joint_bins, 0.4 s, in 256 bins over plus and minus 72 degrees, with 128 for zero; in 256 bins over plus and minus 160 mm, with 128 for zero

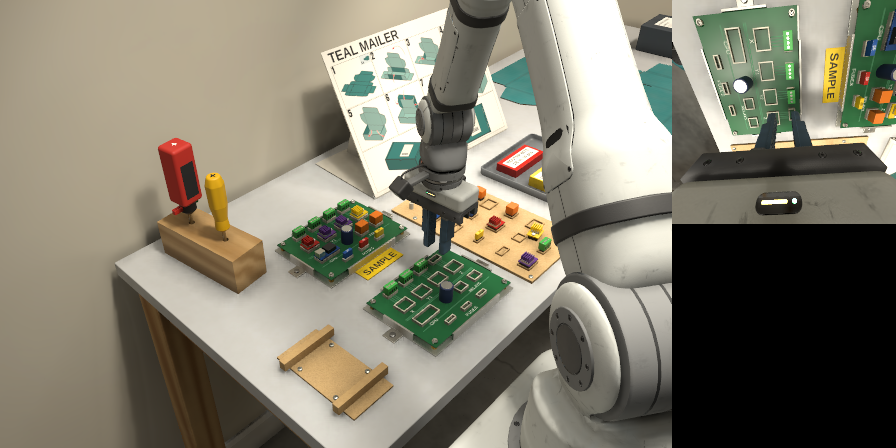R joints 34 41 115 0 24 56, 456 -267 66, 0 0 -100, 100 1 0, 21. Torso joints 571. Base. Camera -37 409 715, 59 -55 -59, -70 -71 -4

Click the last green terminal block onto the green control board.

149 130 122 128 132 104 48 128 128 128 128
